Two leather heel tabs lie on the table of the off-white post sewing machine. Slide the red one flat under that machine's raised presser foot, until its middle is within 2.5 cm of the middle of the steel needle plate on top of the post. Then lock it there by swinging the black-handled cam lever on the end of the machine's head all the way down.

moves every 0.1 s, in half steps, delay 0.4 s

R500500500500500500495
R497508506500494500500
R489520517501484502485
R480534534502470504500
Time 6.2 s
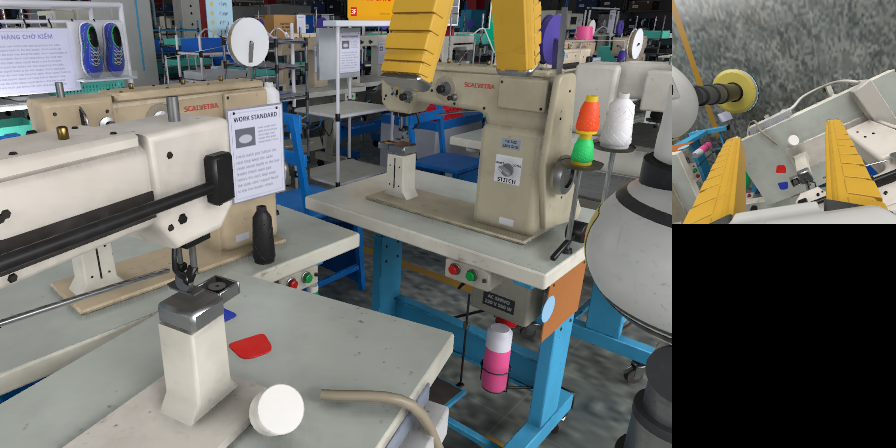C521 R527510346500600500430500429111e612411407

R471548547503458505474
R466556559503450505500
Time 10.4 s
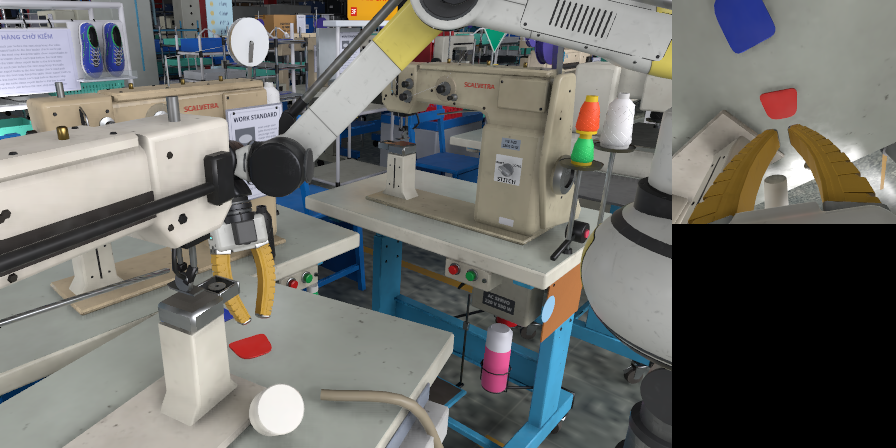C521 R469615438518594471585500553015e540490439

hold
hold
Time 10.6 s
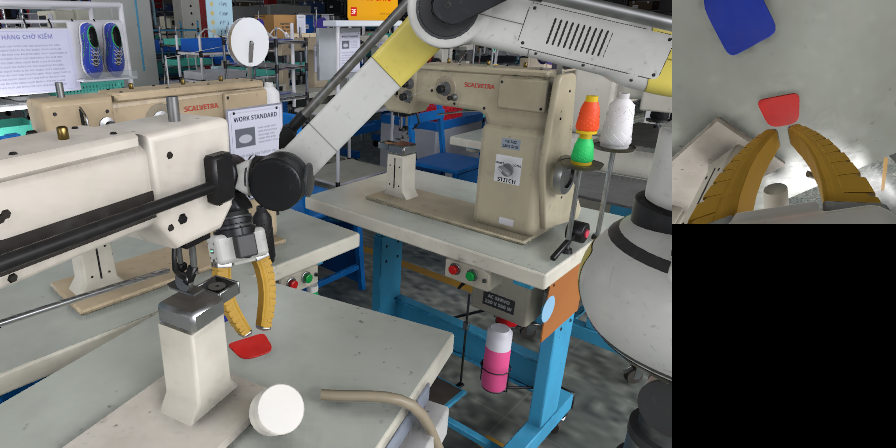C521 R469620438518594471585500553015e540495439

hold
hold
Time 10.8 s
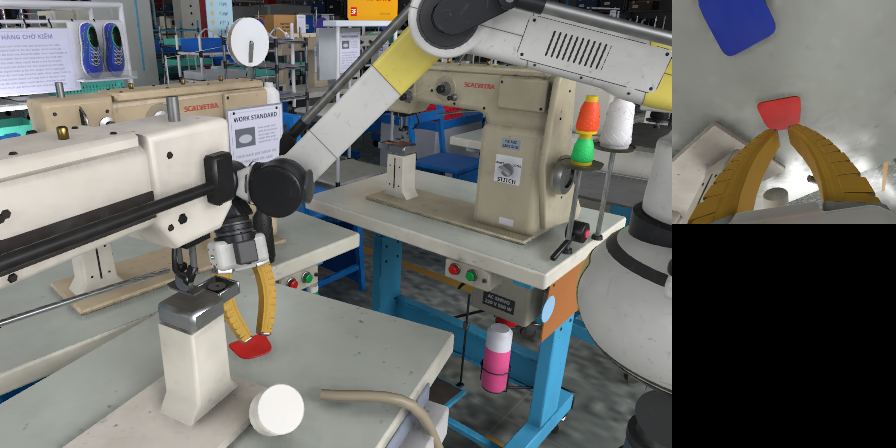C521 R469622438518594471585500553015e541498439

R500502500
R501506502
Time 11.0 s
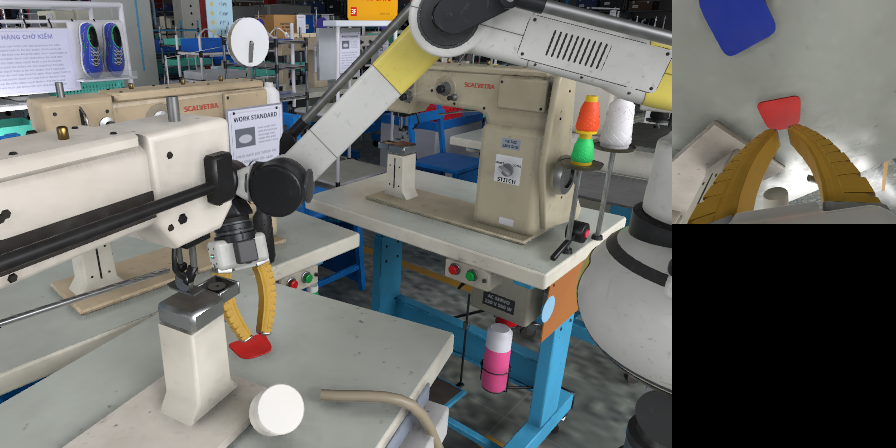C521 R469621438518594471585500553015e541498439

R499510503
R499512503
R499512503500502500500
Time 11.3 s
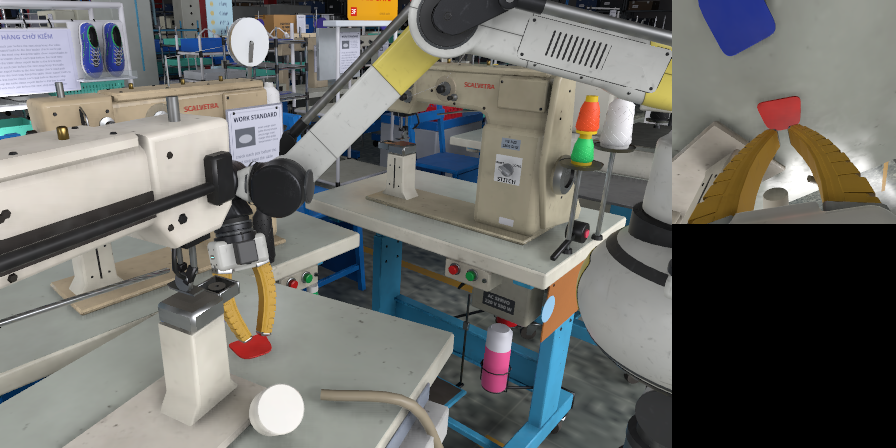C521 R469621438518594471585500553015e541498439

R501512502
R501510502
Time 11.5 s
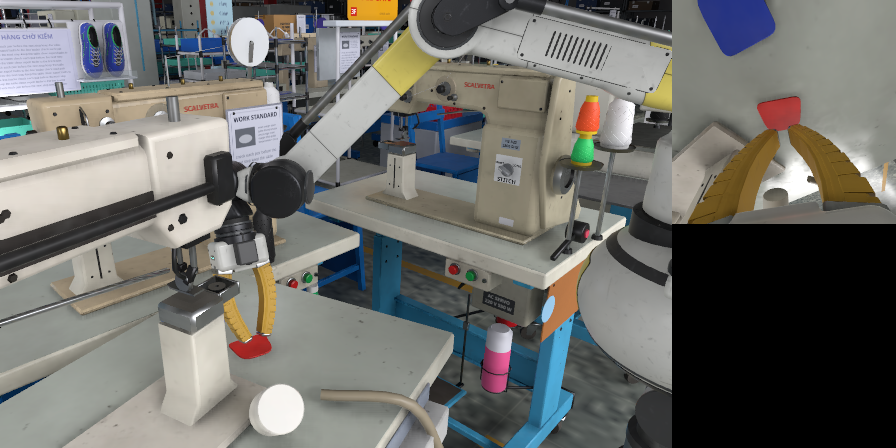C521 R469622438518594471585500553015e541499439

R498510501
R498512501
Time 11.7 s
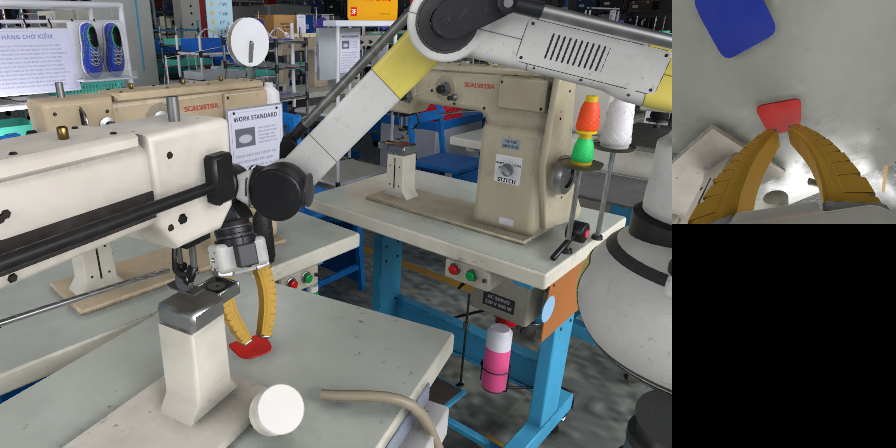C521 R469623438518594471585500553015e540500439

R500512500
R500510500
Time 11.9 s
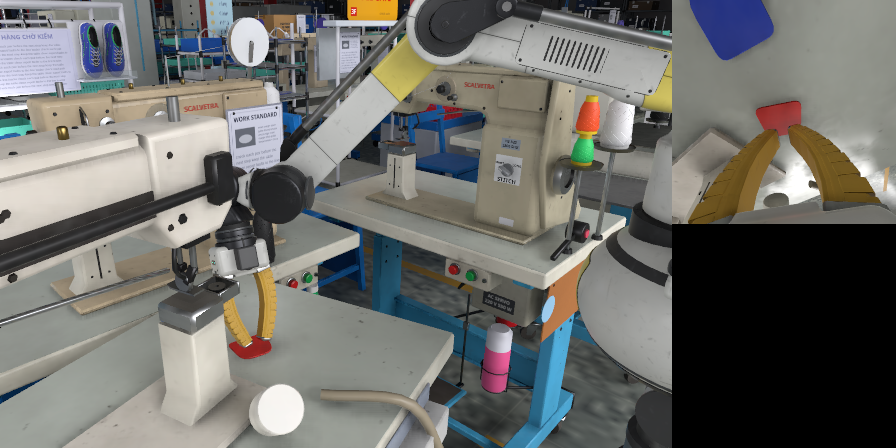C521 R469624439518594471585500552015e540501440

R500508500
R500500500
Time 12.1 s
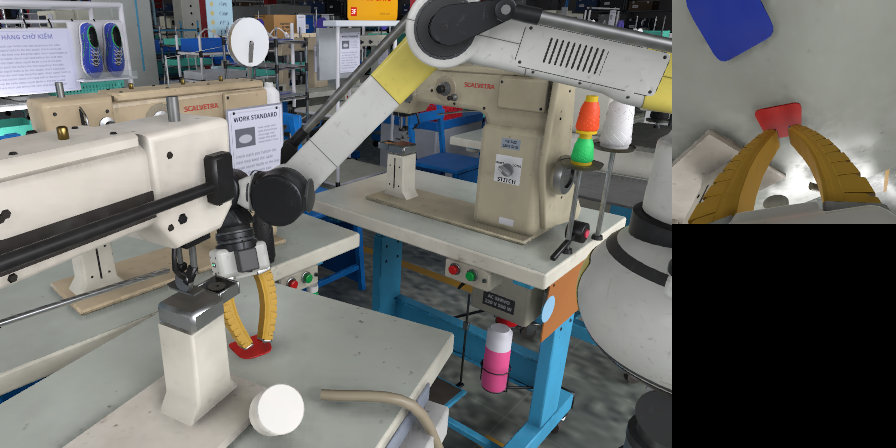C521 R469625439518594471585500552015e540502440

hold
hold
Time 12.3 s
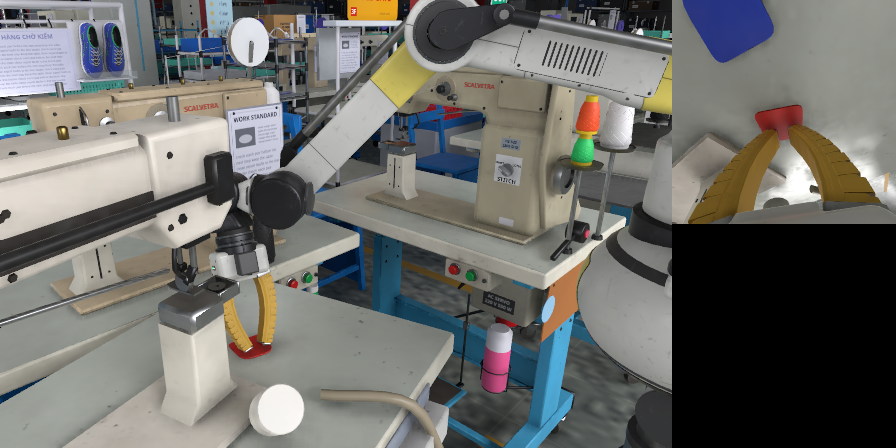C521 R469627439518594471585500552015e540503440

hold
hold
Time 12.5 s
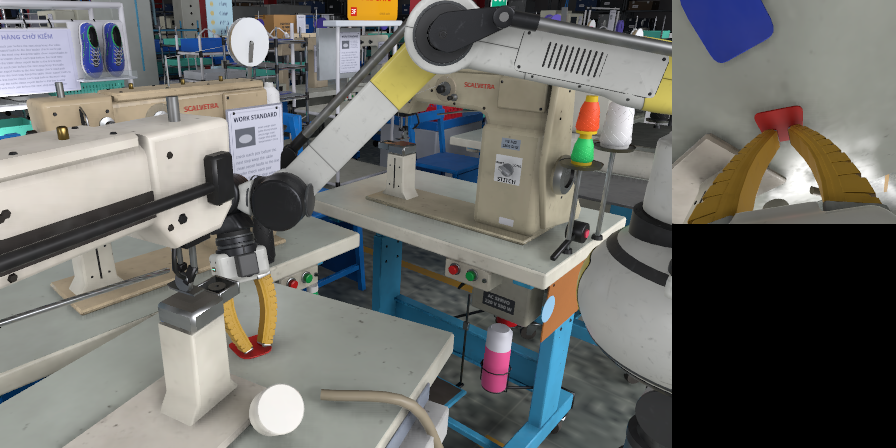C521 R469627439518594471585500552015e540503440

hold
R500504500
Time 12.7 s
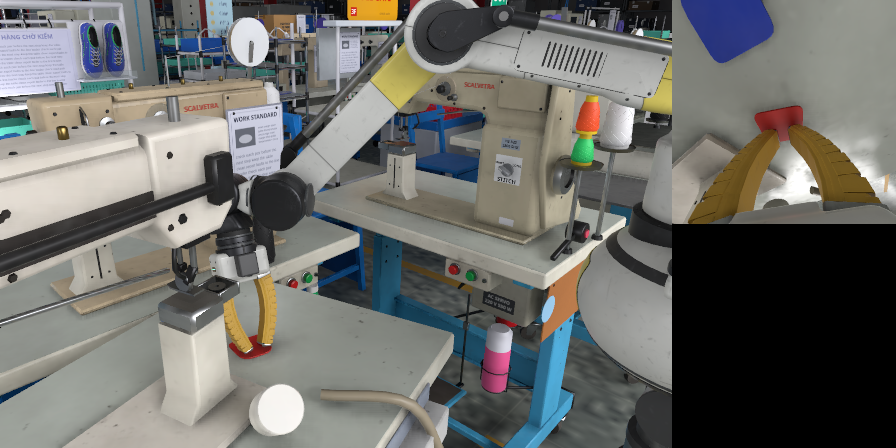C521 R469627439518594471585500552015e540503440

R501508502500502500500
R507508510499508498500
R514508522499516498500
R522508532500522500500
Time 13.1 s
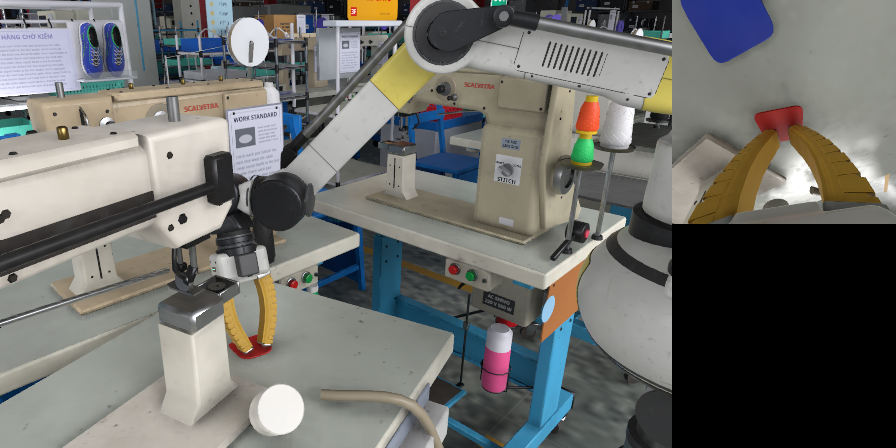C521 R469627439518594471585500552015e540503440

R526508540500528500500
R528508544500530500500
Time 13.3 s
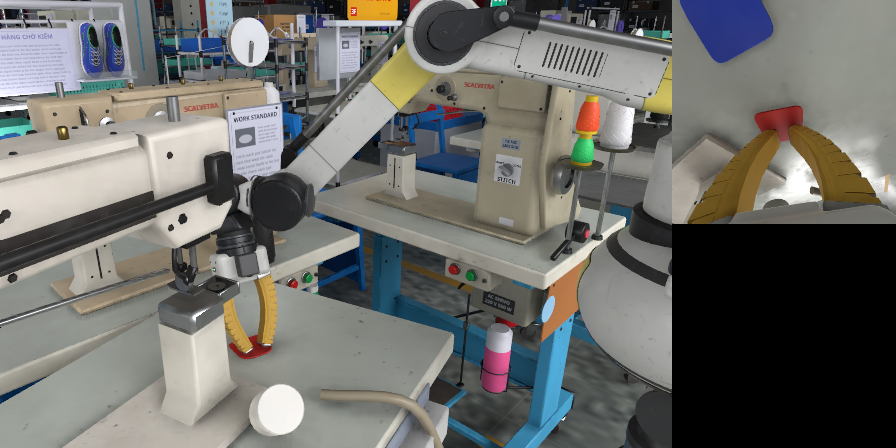C521 R469627439517594471586500552015e540503440

R529508546500532500500
R528508544499532498500
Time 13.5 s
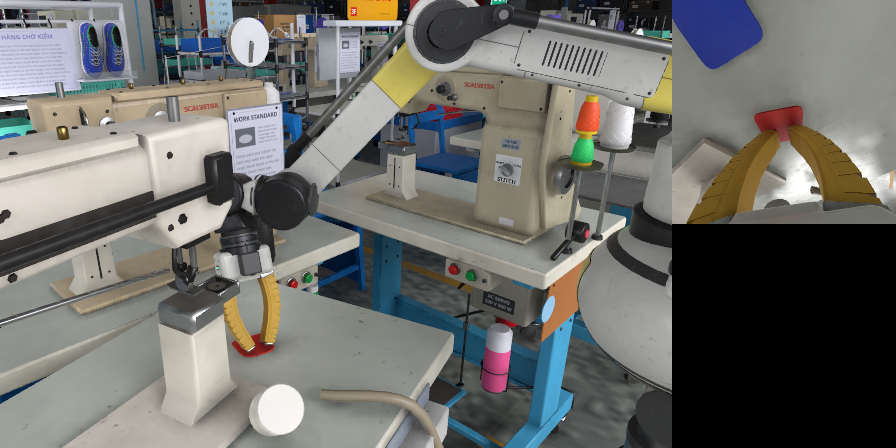C521 R470627441516594470588500547015e540502441

R529508546501532497500
R527508547502532499500
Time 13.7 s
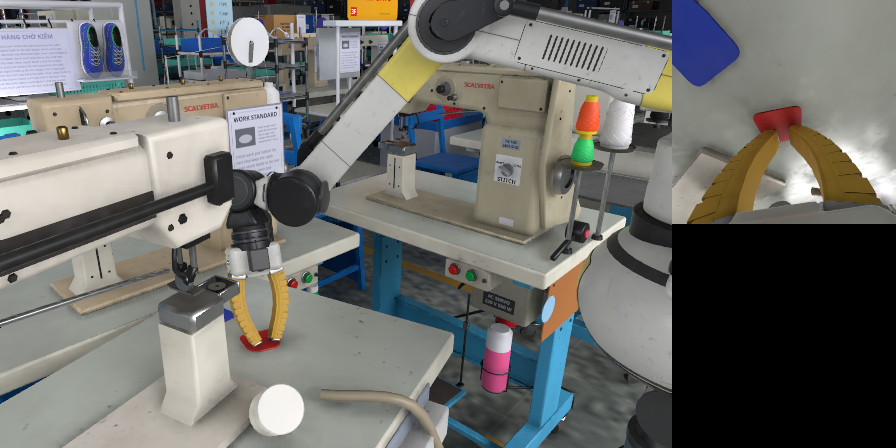C521 R473627445513594468593500538014e542500444

R527508547500532500500
R530508547499532498500
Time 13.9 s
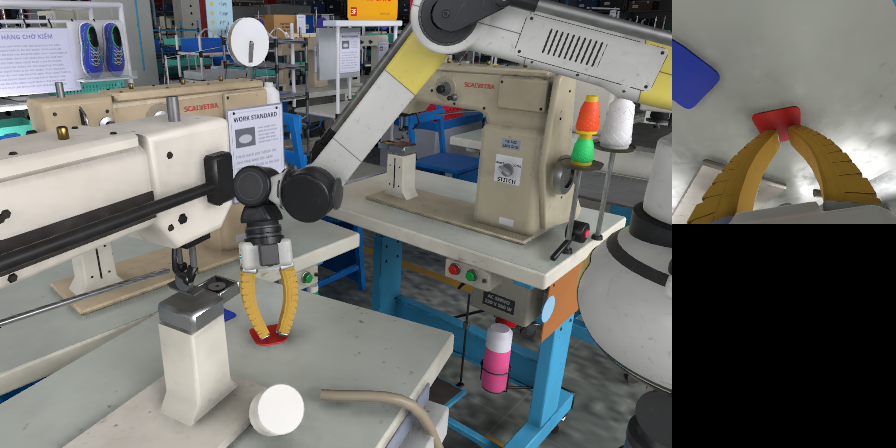C521 R476627449508594467596501527014e543497448

R529508546499532498500
R526508545500532500500
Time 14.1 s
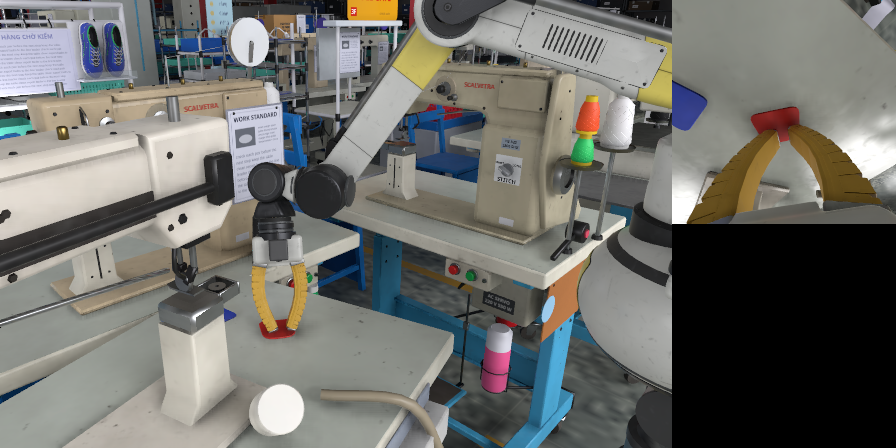C521 R479627454505594466599500514014e545495451

R528508548502532499500
R529508550501532497500
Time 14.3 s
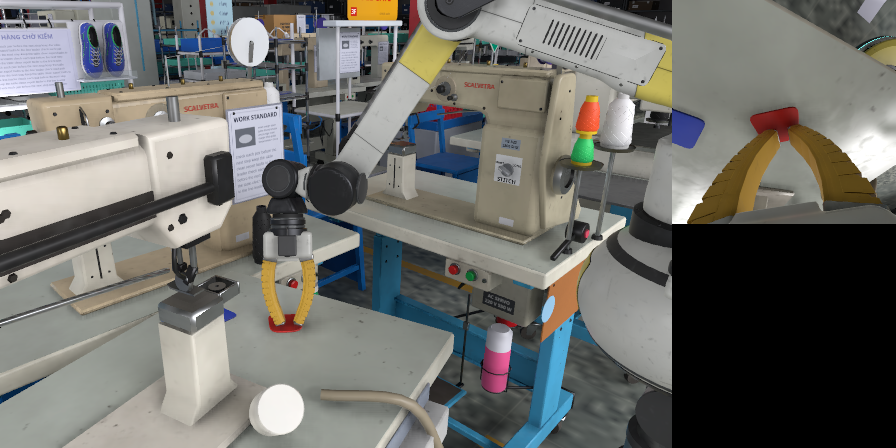C521 R482627459500594466600501503014e547493454

R528508548499532498500
R526508543500530500500
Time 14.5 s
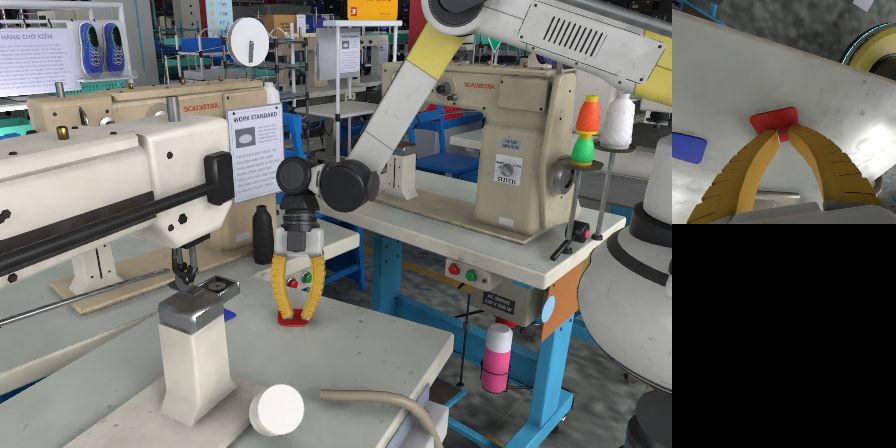C521 R485627464496594466600500491014e549491458

R524508540502526499500
R519508531501520497500
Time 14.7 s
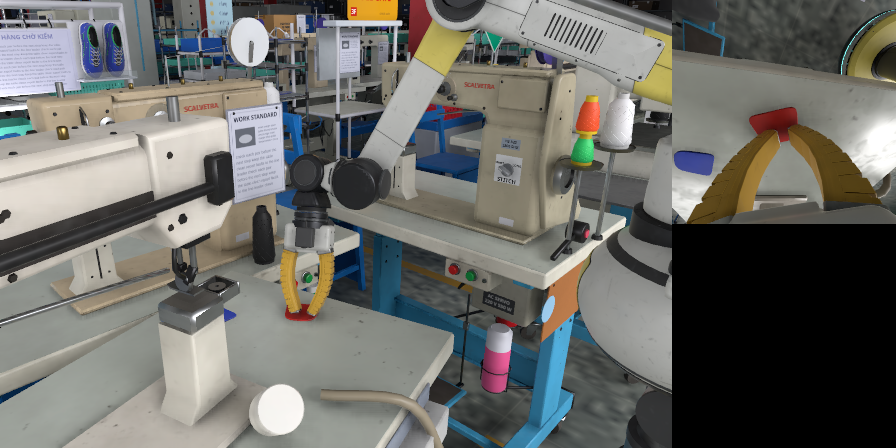C521 R488627469492594467598501479014e551490461

R514506526499516498500
R509504516499510498500
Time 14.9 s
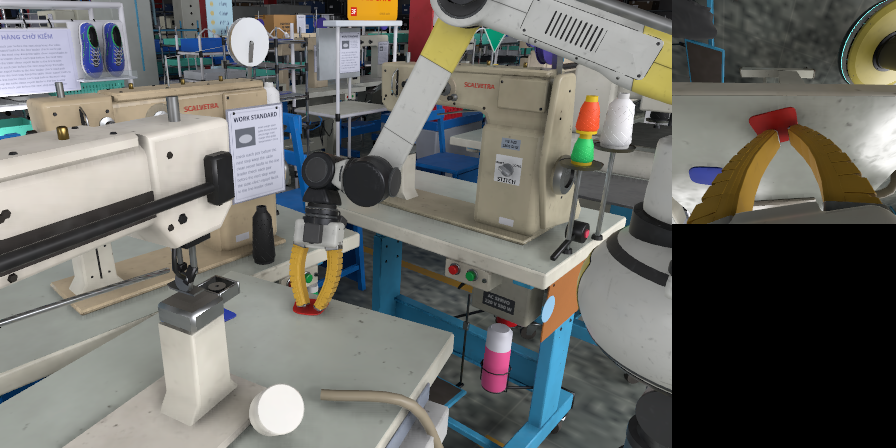C521 R491627474488594467595500467014e553489464

R503498505501504497540
R501492502502500499540
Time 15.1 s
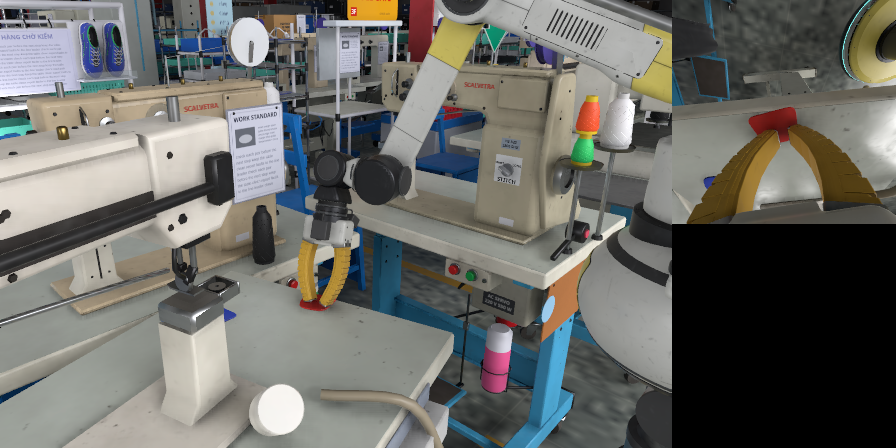C521 R494627478485594469591501458014e555488466

R502486504498500501540
R505488509488500507540
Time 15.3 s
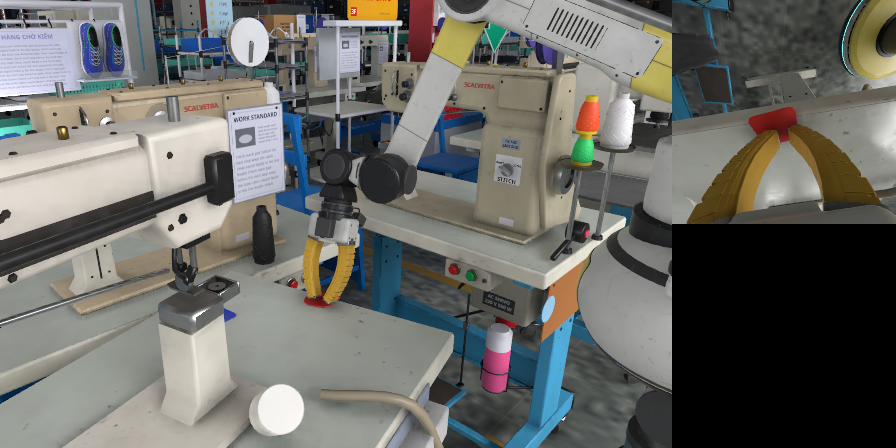C521 R496627481483594470588501452014e556487468

R506496511479500511540
R507500512474500514533
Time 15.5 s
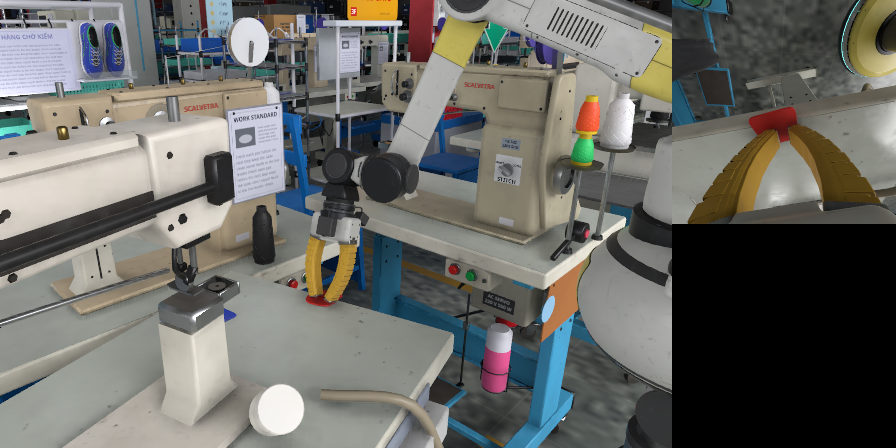C521 R496627481483594470587500451015e557487468

R507500512472500515500
R508498514472500515500
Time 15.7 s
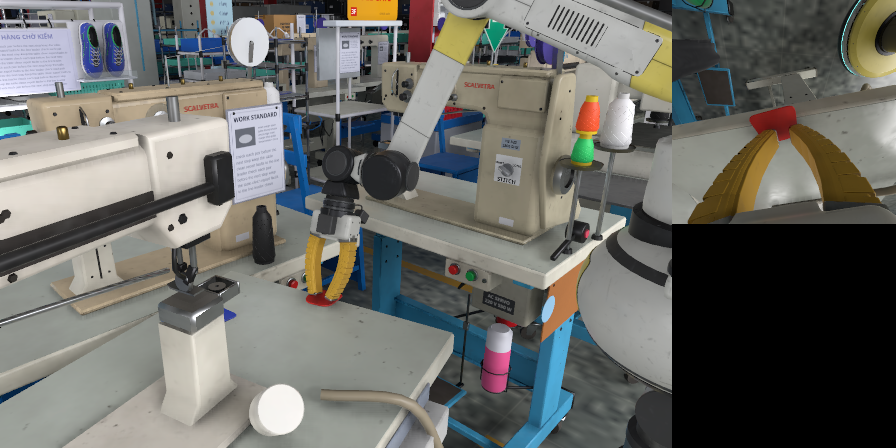C521 R496626482483594470587500451026e557486468

R508498514474500514500
R507498512475500513500
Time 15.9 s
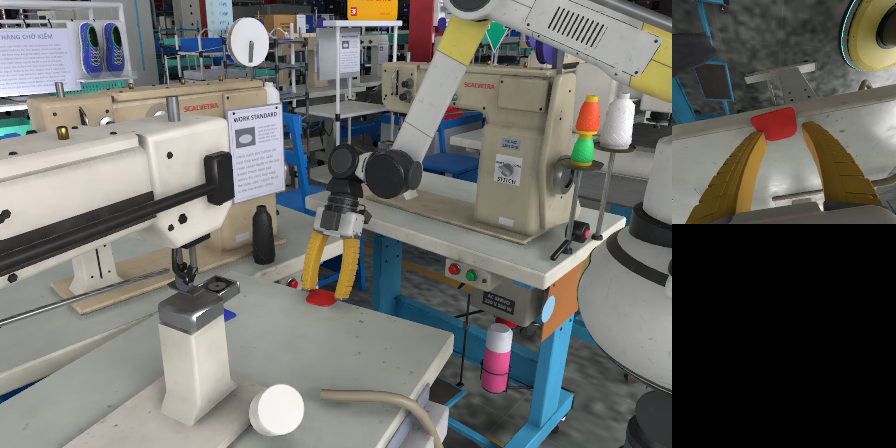C521 R497625483479590463587500451055e559487472

R505500509479500511500
R503500505488500507500
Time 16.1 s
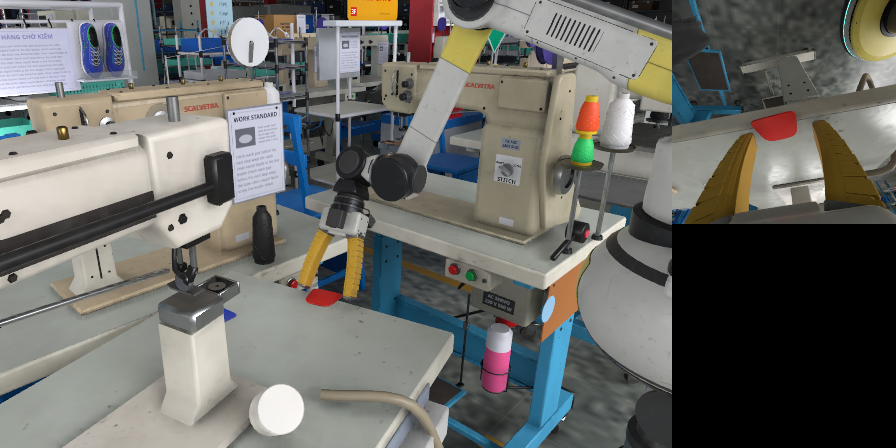C521 R498625484474585454587500451085e561491476

hold
hold
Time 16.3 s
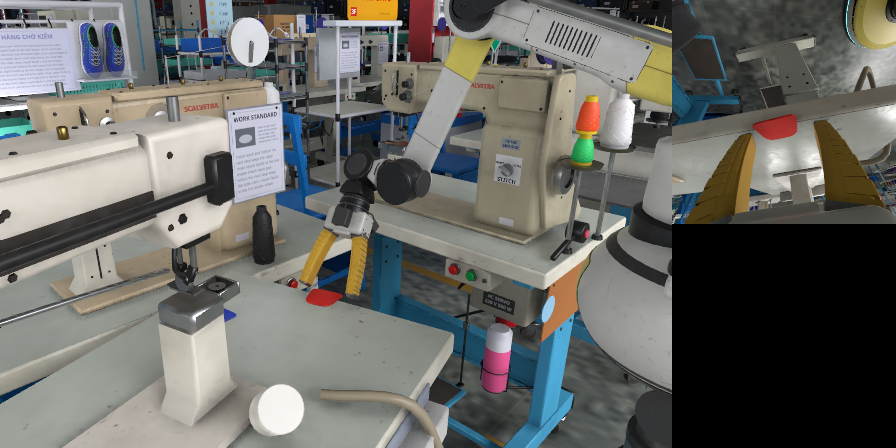C521 R498625486469578446587500451085e563495481

hold
R493506504500498500500
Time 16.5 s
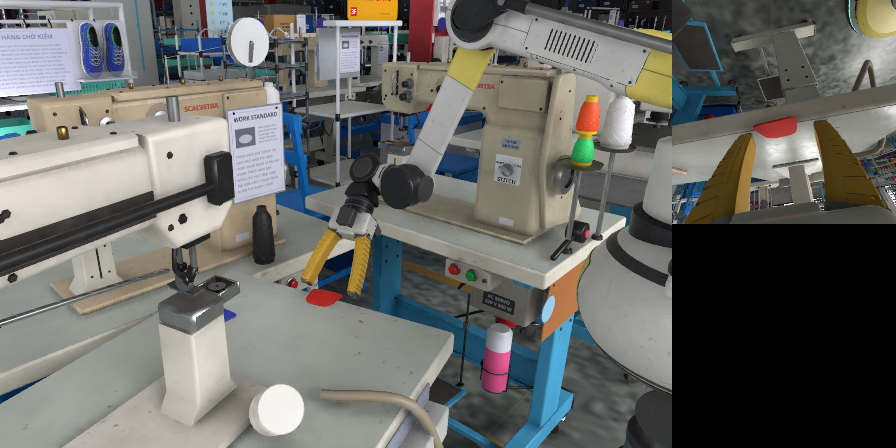C521 R499625486466572440587500451085e564499484

R488512507500496500500
R491516505
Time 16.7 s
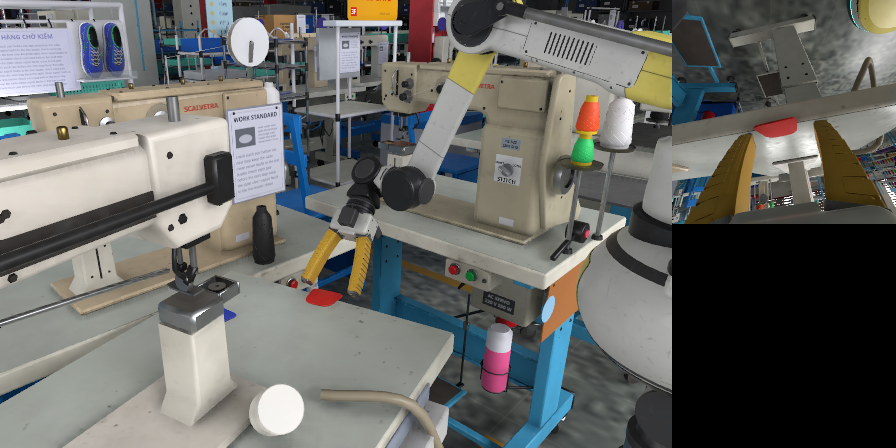C521 R499624487465571439587500451085e565499484

R499518503
R501512502500500500500
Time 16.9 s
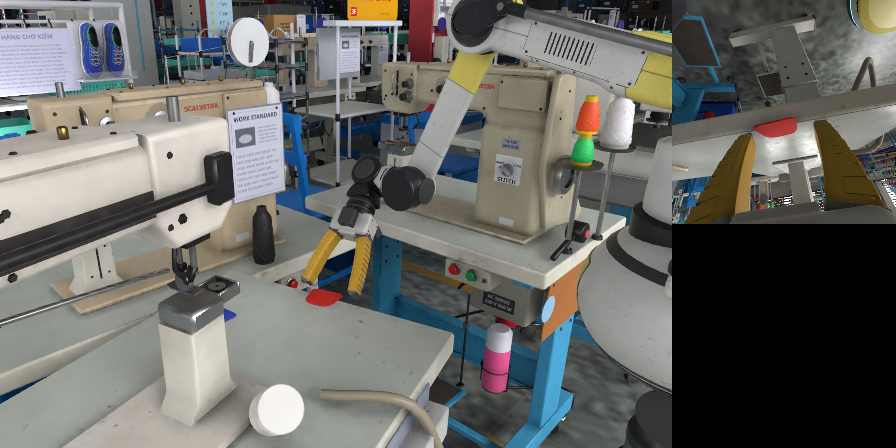C521 R499625487465571439587500451085e565499484

hold
hold
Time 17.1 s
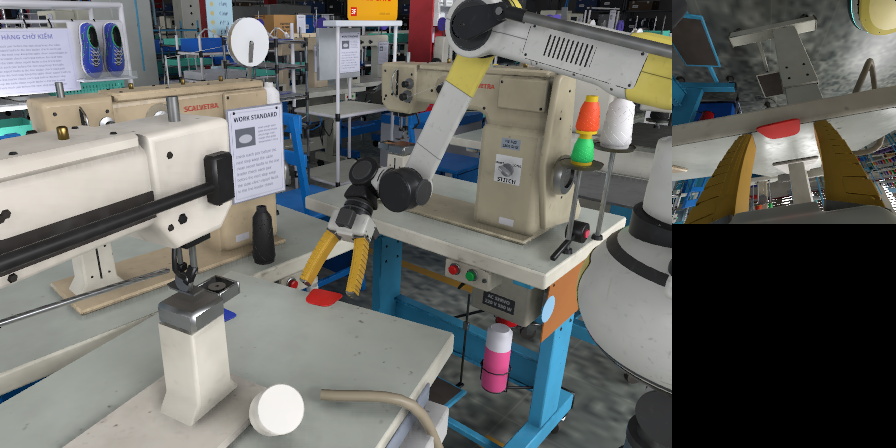C521 R498626487466571438588500452085e564502484

R500500500500500500469
hold
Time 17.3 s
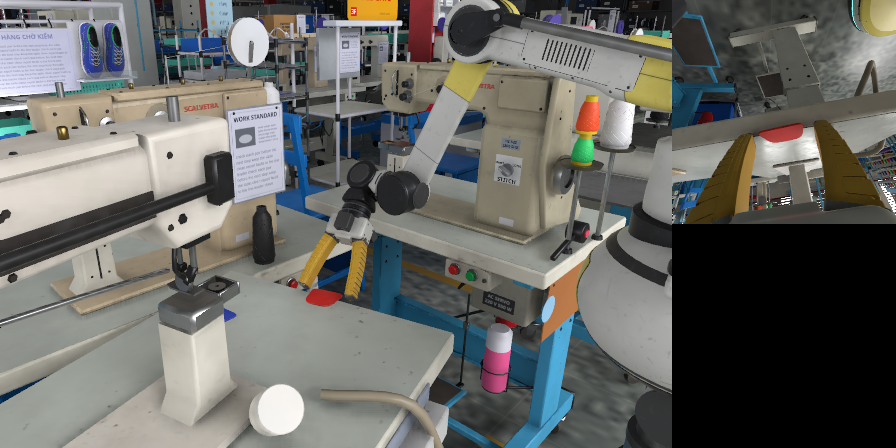C521 R498628488466571438588500452085e564504485

hold
hold
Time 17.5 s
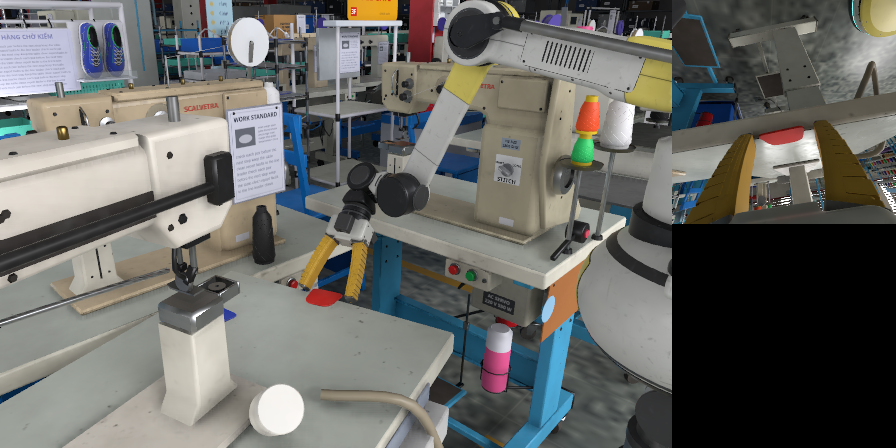C521 R498628488466571438588500452085e564504485

hold
hold
hold
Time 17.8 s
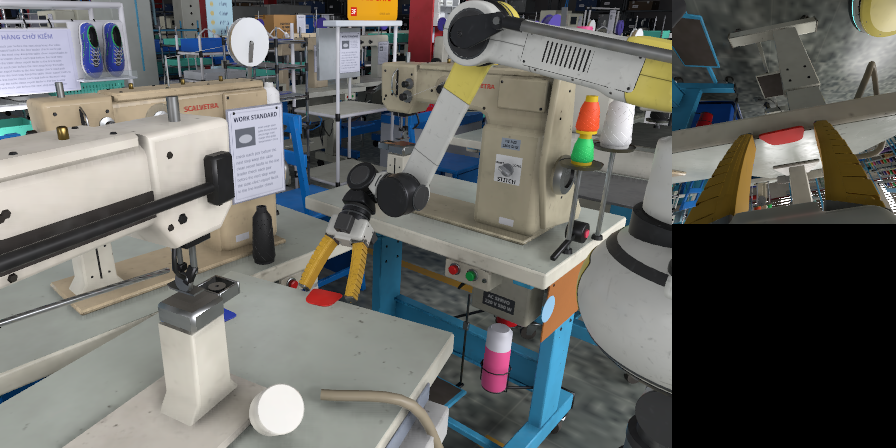C521 R498628488466571438588500453085e564504485

hold
R499476498
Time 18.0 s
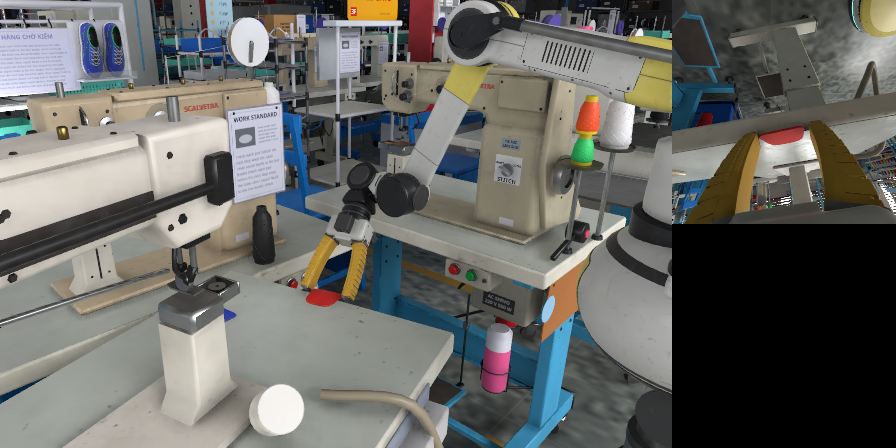C521 R498628488466571438588500453064e564504485

R497450495
R491426480
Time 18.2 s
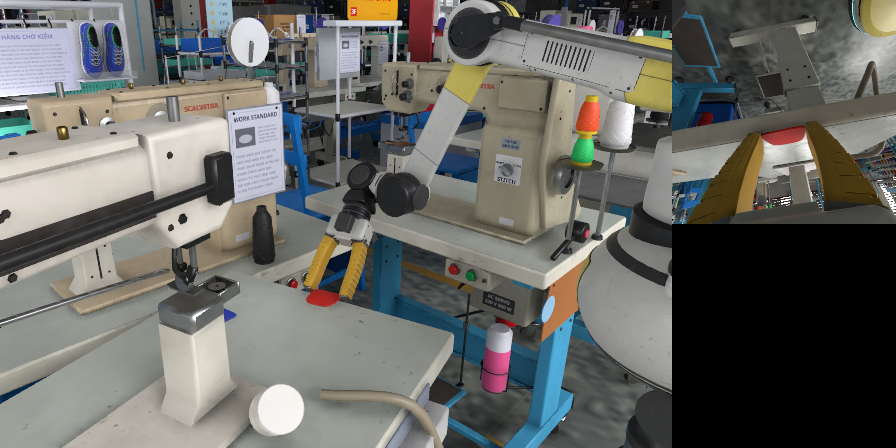C521 R498628488466571438588500452063e564504485

R484412466
R475410450
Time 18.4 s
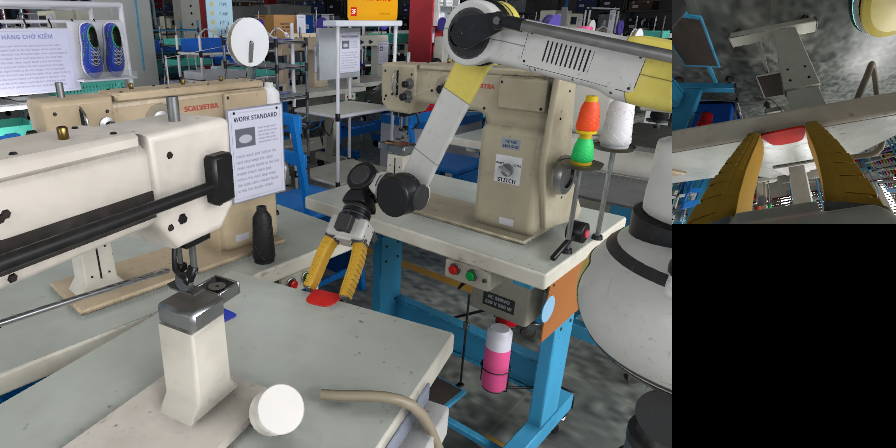C521 R498628488466571438588500452063e564504485

R469418439498502501500
R467418434
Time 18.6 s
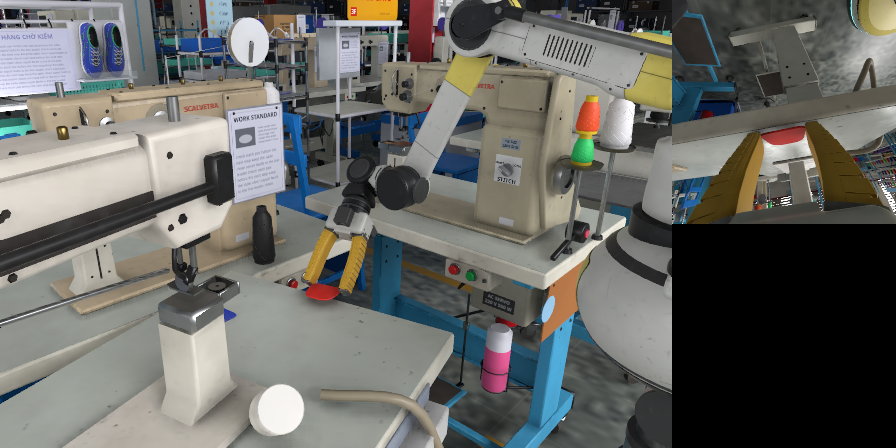C521 R497623488467571438588500452063e564499484

R467420431
R465426428
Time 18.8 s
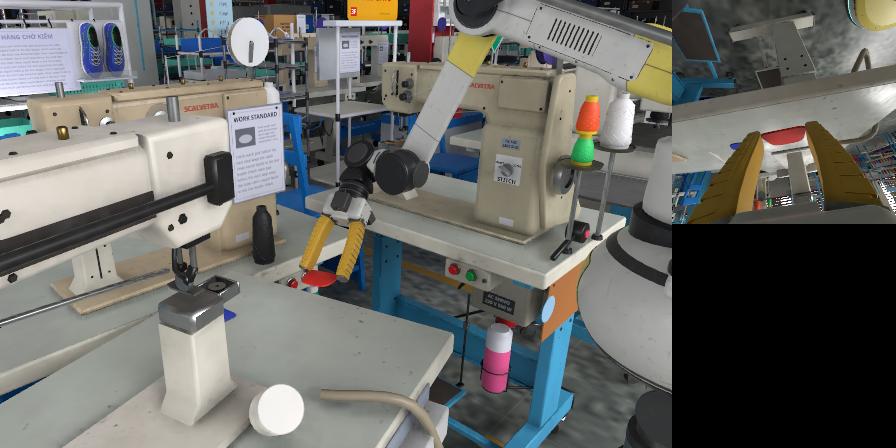C521 R496613484467571438588500452063e565490480

R461434423
R459446415498502501500
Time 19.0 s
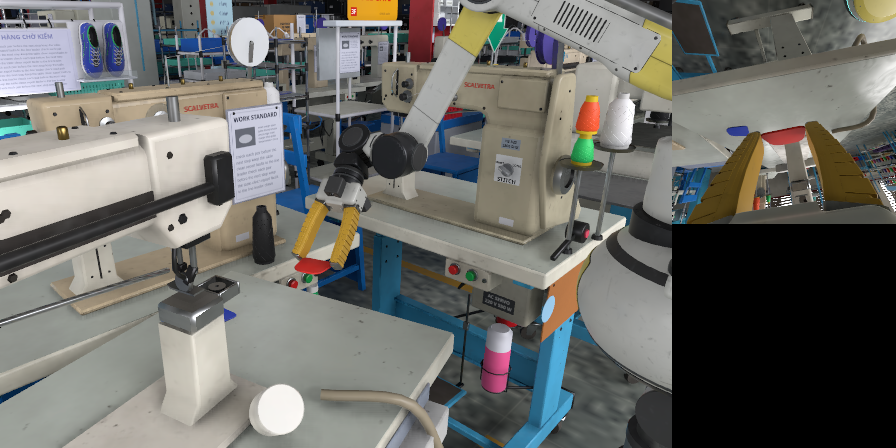C521 R492604477467571438588500452063e564482475

R457460412
R454476407
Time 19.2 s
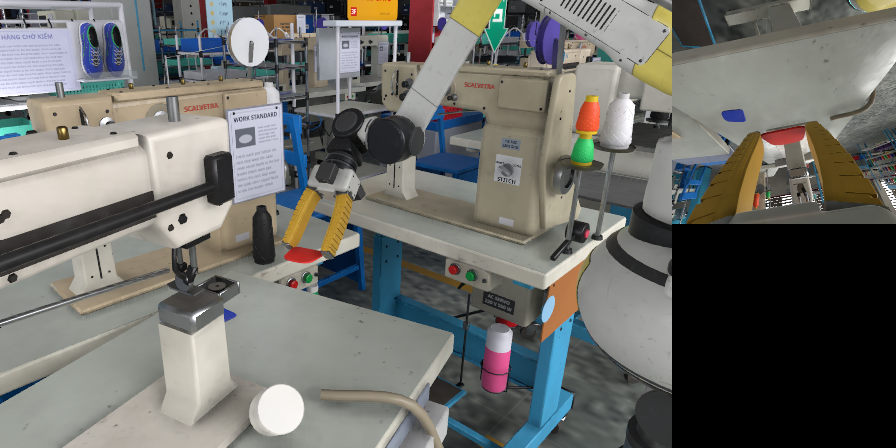C521 R489595470467571439588500452063e565474469

R457488412
R465496430
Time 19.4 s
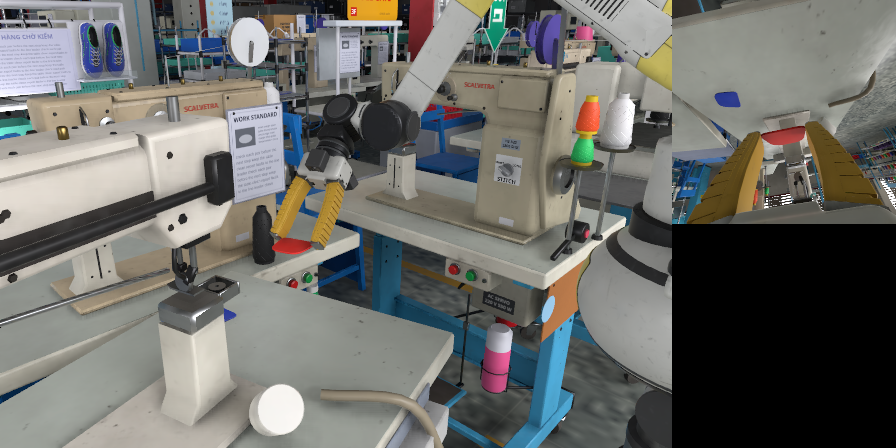C521 R484588462467571439588500452063e565468463

R476500452
R488500474
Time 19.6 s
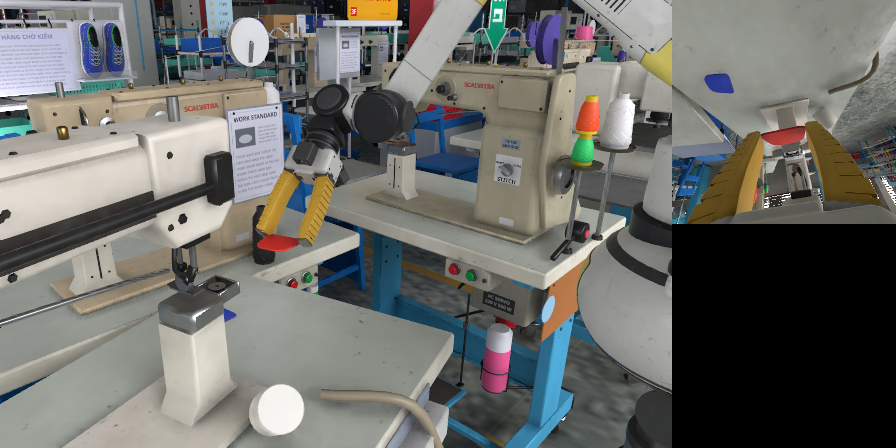C521 R479583452466571439587499451063e564464457

hold
hold
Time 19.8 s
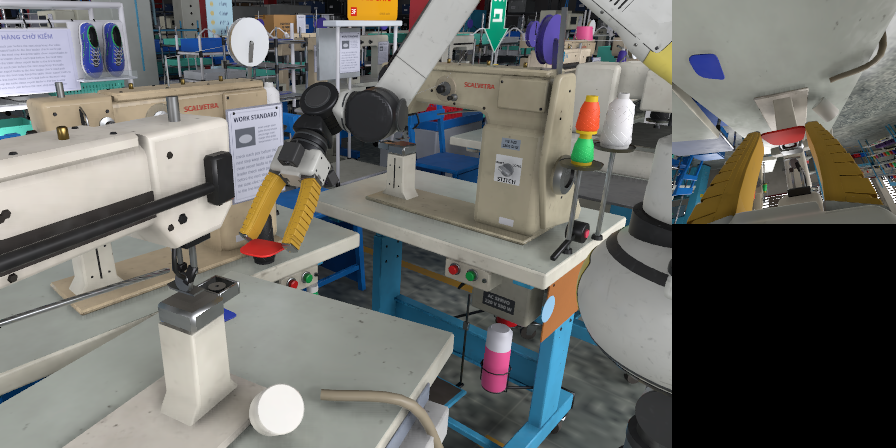C521 R474581442466571439587499451063e563463451

hold
hold
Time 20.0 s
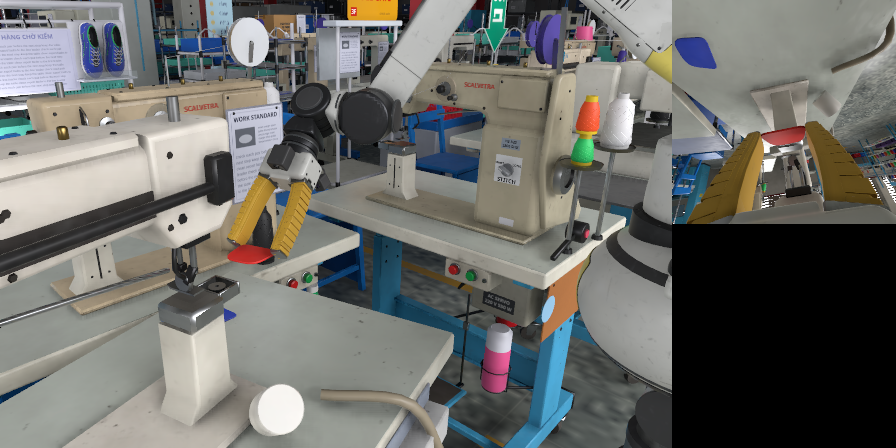C521 R472581436466571438587500451063e561463449

hold
R489502483
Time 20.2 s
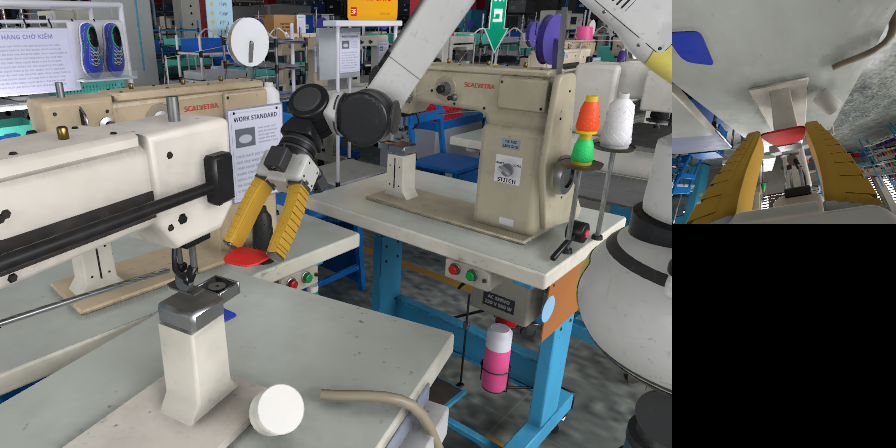C521 R471581435466571438587500451063e561463448

R478504464
R471506450
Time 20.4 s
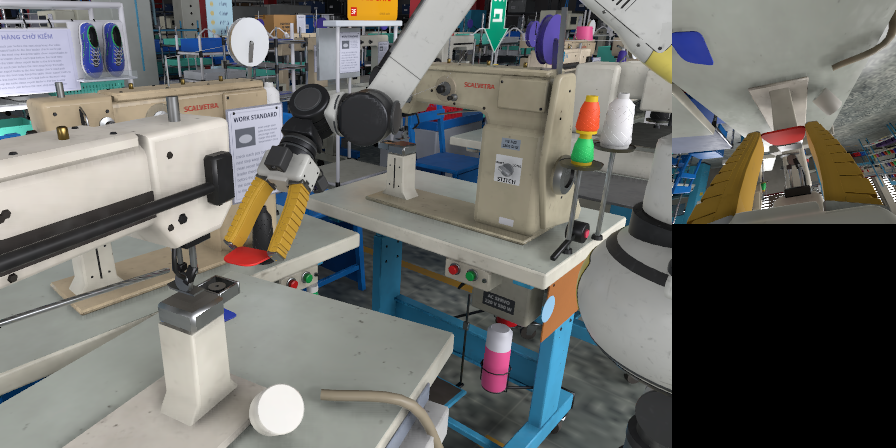C521 R471581435466571438587500451063e561463448

R469506446
R473504451
R477502458
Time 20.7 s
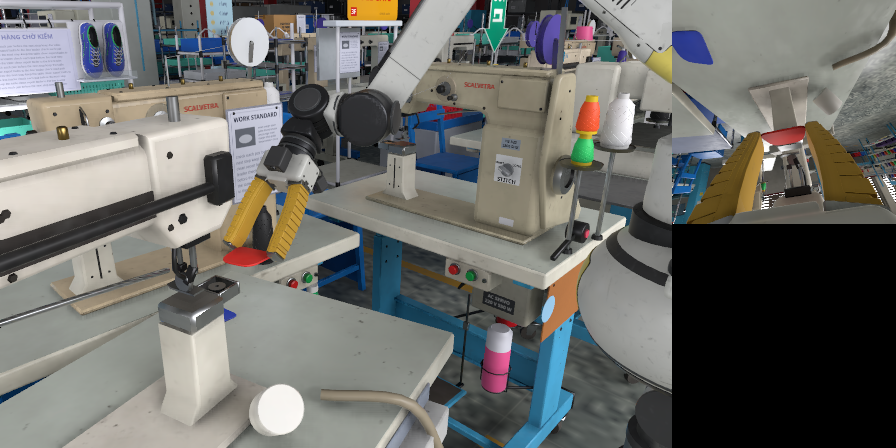C521 R470581434466571438587500451063e560464447

R481502465
R482502467
